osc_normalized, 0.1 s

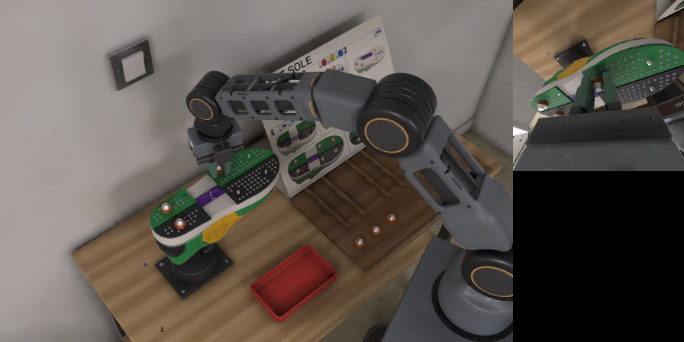R 607 35 235, 0 0 -100, -57 -82 0, 18. Camera 141 633 1118, 34 -54 -77, -85 -52 -1

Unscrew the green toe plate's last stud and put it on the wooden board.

[-0.060, -0.046, 0.049, 0.000, 0.000, -0.069, 1.00]
